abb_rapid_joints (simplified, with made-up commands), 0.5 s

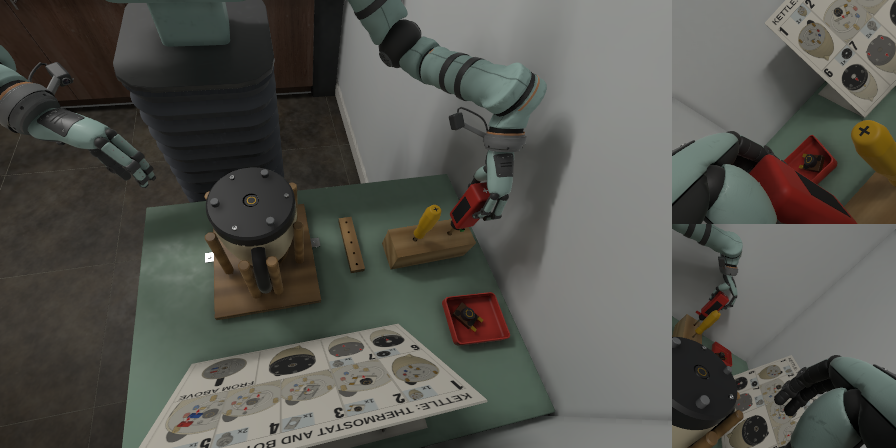R joints 27 46 -33 127 67 -58 22, 405 -68 306, 24 34 -91, 52 75 42, 42, tips 13 12 105, 18 67 105, 4 66 105. L joints 13 38 21 85 70 -89 9, 467 502 198, 0 -3 -100, -100 2 -1, 36, tips 11 -11 105, 19 -60 105, 4 -59 105. Torso joints 381. Base. Camera 740 130 693, -47 17 -87, 19 98 8
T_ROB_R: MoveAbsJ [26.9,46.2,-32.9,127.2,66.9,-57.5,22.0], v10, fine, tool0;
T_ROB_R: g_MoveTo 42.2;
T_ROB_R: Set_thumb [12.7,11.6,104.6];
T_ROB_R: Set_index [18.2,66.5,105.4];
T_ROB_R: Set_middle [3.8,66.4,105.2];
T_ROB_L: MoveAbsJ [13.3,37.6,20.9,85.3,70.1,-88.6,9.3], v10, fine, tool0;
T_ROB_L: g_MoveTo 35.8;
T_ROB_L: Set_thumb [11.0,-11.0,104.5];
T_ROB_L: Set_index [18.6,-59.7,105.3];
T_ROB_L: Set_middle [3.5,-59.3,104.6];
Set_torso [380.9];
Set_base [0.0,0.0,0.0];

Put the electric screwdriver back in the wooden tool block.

T_ROB_R: MoveAbsJ [26.8,46.3,-32.8,127.2,66.9,-57.5,22.0], v10, fine, tool0;
T_ROB_R: Set_thumb [12.6,11.8,104.6];
T_ROB_R: Set_index [18.2,66.2,105.4];
T_ROB_L: MoveAbsJ [12.6,36.7,20.6,84.5,68.8,-86.5,7.6], v30, fine, tool0;
T_ROB_L: g_MoveTo 20.6;
T_ROB_L: Set_thumb [15.0,-39.0,97.5];
T_ROB_L: Set_index [17.6,-43.7,100.3];
T_ROB_L: Set_middle [3.6,-50.3,101.6];
Set_base [0.2,0.1,0.0];
